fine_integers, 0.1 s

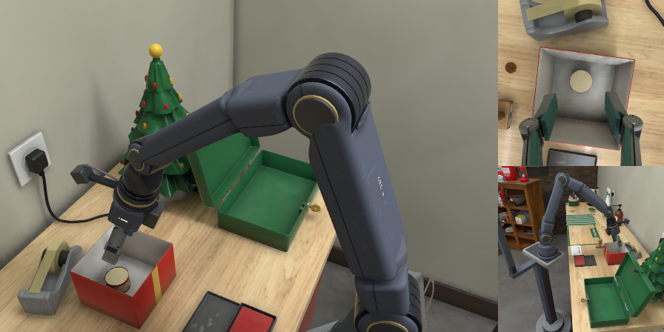R 421 322 1046, 20 30 -93, 83 -56 0, 55. Camera -155 320 1659, 72 -30 -63, -35 -93 3
42106,32191,104601,-25894,-13792,-4823,5461

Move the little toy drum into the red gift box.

41767,31658,105801,-25898,-13815,-4786,5463
